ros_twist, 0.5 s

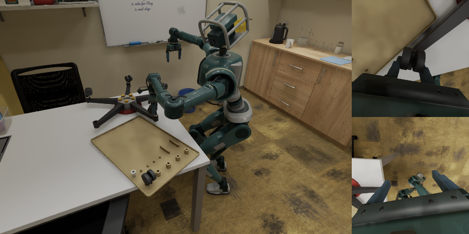R 368 -401 233, 1 0 -100, -70 -72 -1, 110. L 417 192 98, 5 1 -100, -4 -100 -1, 43. Base. Camera 168 1187 733, 10 -82 -56, -99 -11 -1

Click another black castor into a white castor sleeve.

right_twist: {linear: {x: 0.000, y: 0.000, z: 0.000}, angular: {x: 0.00, y: 0.00, z: 0.00}}
right_gripper: {position: 0.110}
left_twist: {linear: {x: -0.087, y: -0.205, z: -0.002}, angular: {x: 0.00, y: -0.02, z: 0.76}}
left_gripper: {position: 0.034}
cmd_vel: {linear: {x: 0.000, y: 0.000}, angular: {z: 0.000}}
